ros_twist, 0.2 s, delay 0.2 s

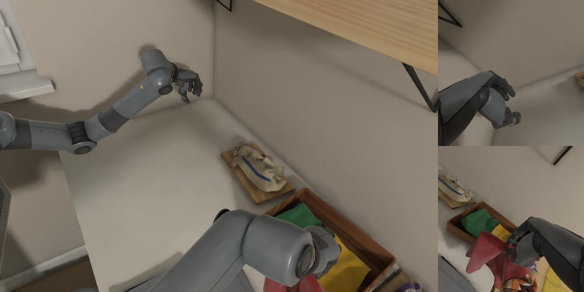R 680 -332 206, 7 2 -100, 97 22 8, 0, tips 18 43 121, 25 59 124, 6 59 124, -13 54 121. L 690 369 184, 18 10 -98, -83 -51 -21, 36, tips 17 -20 124, 26 -73 125, 6 -74 124, -15 -74 121. Camera 405 -538 740, 31 70 -64, 92 -38 3

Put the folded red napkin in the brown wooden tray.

right_twist: {linear: {x: 0.003, y: -0.003, z: -0.069}, angular: {x: 0.00, y: 0.00, z: 0.00}}
right_gripper: {position: 0.000}
right_thumb: {thumb_x: 0.000, thumb_y: 0.000, thumb_z: 0.000}
right_index: {index_x: 0.000, index_y: 0.000, index_z: 0.000}
right_middle: {middle_x: 0.000, middle_y: 0.000, middle_z: 0.000}
right_ring: {ring_x: 0.000, ring_y: 0.000, ring_z: 0.000}
left_twist: {linear: {x: 0.000, y: 0.000, z: 0.000}, angular: {x: 0.00, y: 0.00, z: 0.00}}
left_gripper: {position: 0.037}
left_thumb: {thumb_x: 0.000, thumb_y: 0.000, thumb_z: 0.000}
left_index: {index_x: 0.000, index_y: 0.000, index_z: 0.000}
left_middle: {middle_x: 0.000, middle_y: 0.000, middle_z: 0.000}
left_ring: {ring_x: 0.000, ring_y: 0.000, ring_z: 0.000}
